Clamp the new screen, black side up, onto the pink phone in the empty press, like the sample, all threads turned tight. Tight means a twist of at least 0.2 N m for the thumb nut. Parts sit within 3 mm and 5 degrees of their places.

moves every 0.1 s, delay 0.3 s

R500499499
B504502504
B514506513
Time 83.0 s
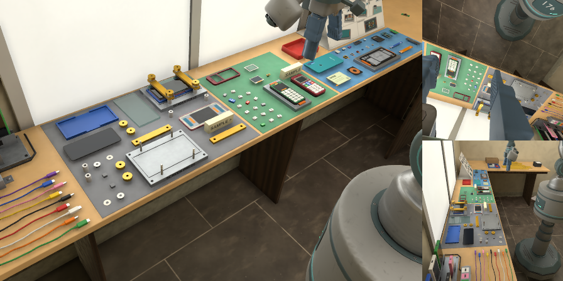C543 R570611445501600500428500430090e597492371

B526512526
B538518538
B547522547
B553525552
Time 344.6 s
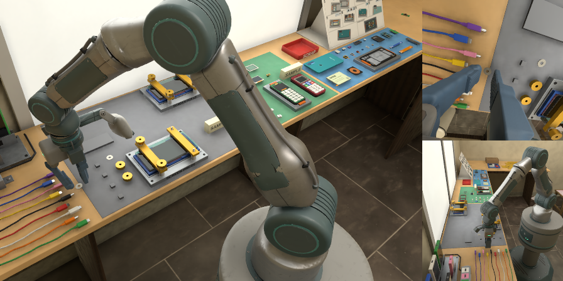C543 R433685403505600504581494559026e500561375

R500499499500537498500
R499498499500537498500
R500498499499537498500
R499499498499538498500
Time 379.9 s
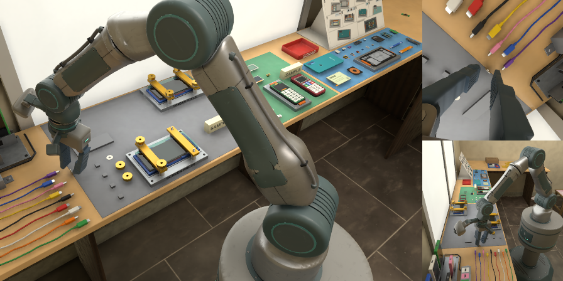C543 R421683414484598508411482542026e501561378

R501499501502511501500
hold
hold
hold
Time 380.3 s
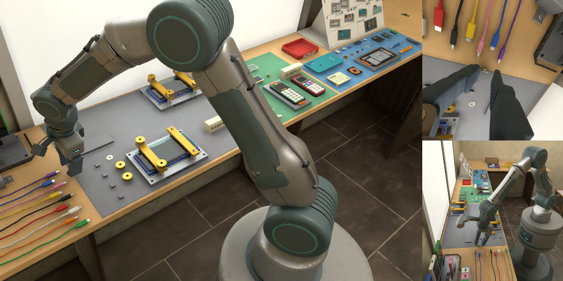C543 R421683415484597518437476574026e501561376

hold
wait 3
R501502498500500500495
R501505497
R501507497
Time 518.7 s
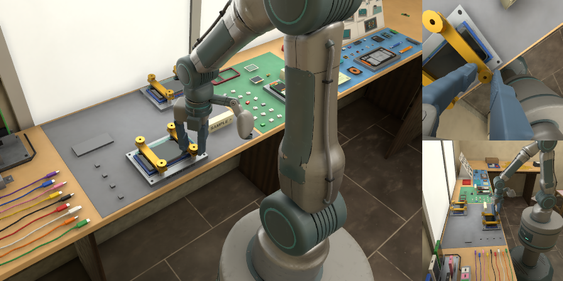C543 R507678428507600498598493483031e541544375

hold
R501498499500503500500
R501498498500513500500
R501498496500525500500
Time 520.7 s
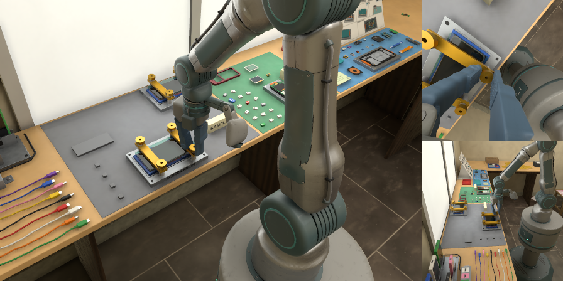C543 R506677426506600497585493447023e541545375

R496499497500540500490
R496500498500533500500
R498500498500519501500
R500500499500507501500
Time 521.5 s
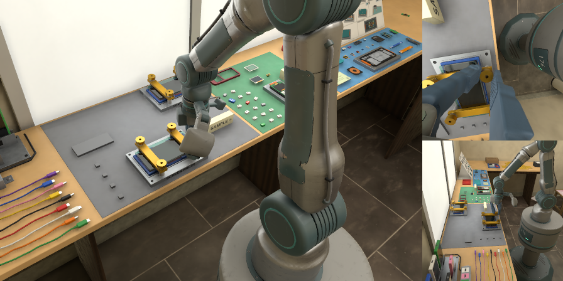C543 R503677425502600494523494403024e541545375

R501499498500499500508
R501499499
hold
hold
hold
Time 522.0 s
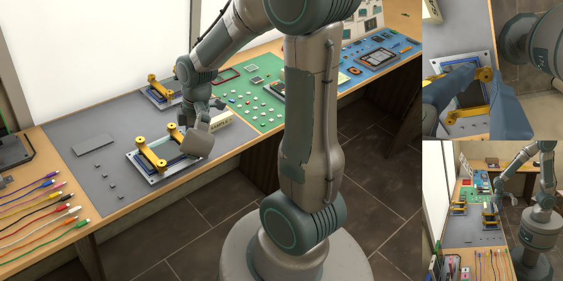C543 R504678425502600494523494403034e541544375

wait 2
R501498498
R501496497500500500540
R501488497500500500540
R500477499500500500540
R500465500500500500537
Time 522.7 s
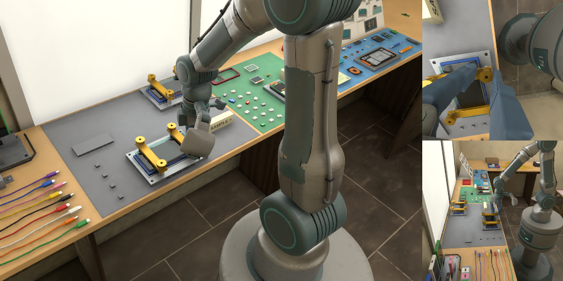C543 R504677425502600494523494403032e542544375

R500457500
R500453500
R500452500
R501454499
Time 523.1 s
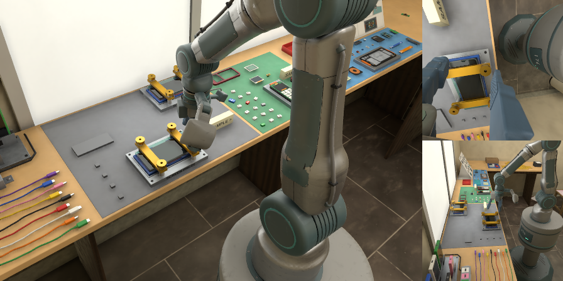C543 R504668424502600494523494403087e546543369

R501459499
R501471499
R500483499
R500493499
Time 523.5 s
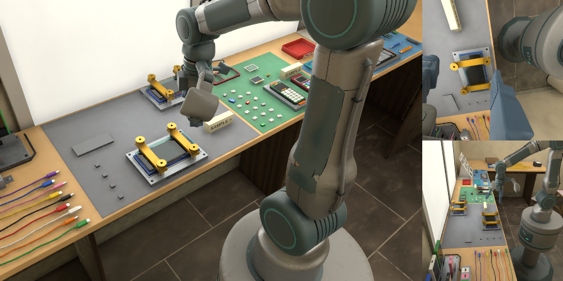C543 R504651425502600494523494403090e553541360

hold
hold
hold
hold
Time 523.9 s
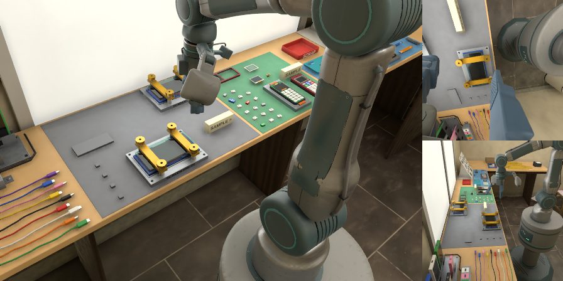C543 R504640425502600494523494403090e555541357

hold
R501498499
hold
hold
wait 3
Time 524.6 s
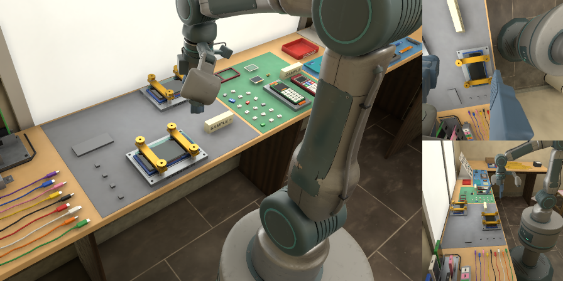C543 R504640425502600494523493403090e555541357

hold
hold
hold
hold
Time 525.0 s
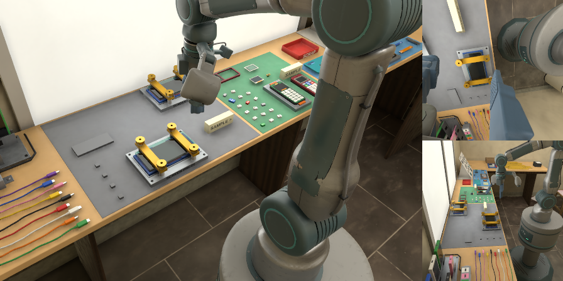C543 R504640425502600494523493403090e555541357

hold
hold
hold
hold
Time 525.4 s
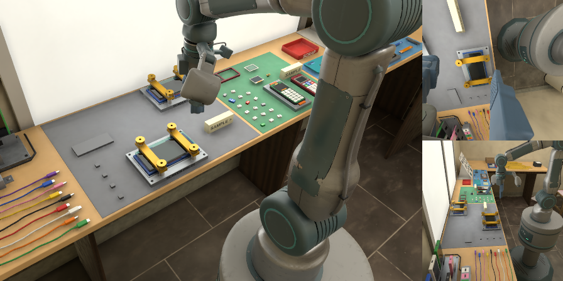C543 R504640425502600494523493403090e555541357

done
